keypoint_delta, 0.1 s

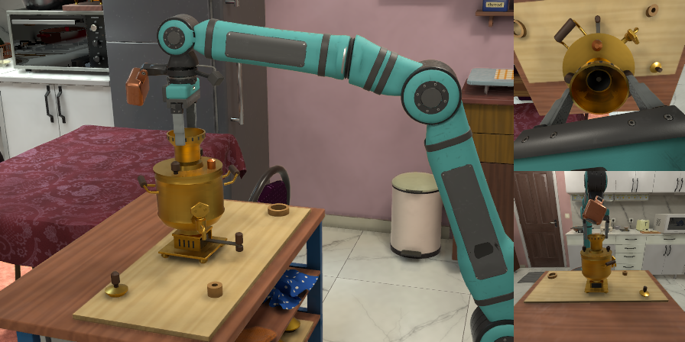R -174 420 1593, 0 100 0, -18 0 -98, 87. Camera 722, -1 31 95, 100 3 0

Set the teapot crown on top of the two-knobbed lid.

R500510501499501490502501509
